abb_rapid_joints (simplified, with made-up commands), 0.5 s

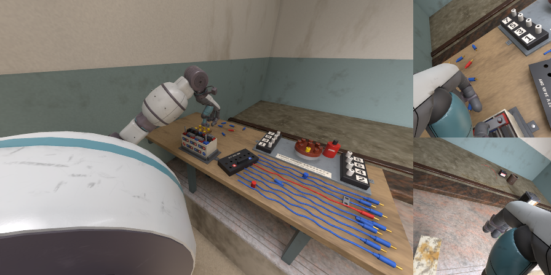R joints 115 39 -45 99 57 -106 42, 805 -215 359, 0 0 -100, 100 -1 0, 119, tips 21 -14 152, 30 130 154, 6 130 155. L joints 2 62 65 116 66 -104 27, 432 698 166, -18 -12 -98, -83 -52 21, 10, tips 24 -37 133, 26 -80 135, 9 -54 92. Torso joints 344. Base. Head 70 31. Camera 193 85 497, 29 80 -52, 94 -34 0
T_ROB_R: MoveAbsJ [114.5,39.4,-44.5,99.0,57.5,-105.5,41.5], v10, fine, tool0;
T_ROB_R: g_MoveTo 119.0;
T_ROB_R: Set_thumb [21.3,-13.6,151.9];
T_ROB_R: Set_index [29.9,129.6,153.6];
T_ROB_R: Set_middle [5.7,130.3,154.5];
T_ROB_L: MoveAbsJ [1.6,62.4,64.5,115.7,65.7,-104.0,27.3], v10, fine, tool0;
T_ROB_L: g_MoveTo 9.5;
T_ROB_L: Set_thumb [24.2,-37.0,133.0];
T_ROB_L: Set_index [26.1,-79.7,135.4];
T_ROB_L: Set_middle [8.7,-54.1,92.4];
Set_torso [343.9];
Set_base [0.0,0.0,0.0];
Set_head [70.0,31.2];

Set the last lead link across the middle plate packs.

T_ROB_L: MoveAbsJ [-1.5,64.3,67.5,115.3,67.8,-103.7,28.4], v40, fine, tool0;
T_ROB_L: g_MoveTo 10.0;
T_ROB_L: Set_thumb [24.3,-36.9,133.4];
T_ROB_L: Set_index [26.1,-79.1,135.4];
T_ROB_L: Set_middle [8.8,-54.3,92.4];
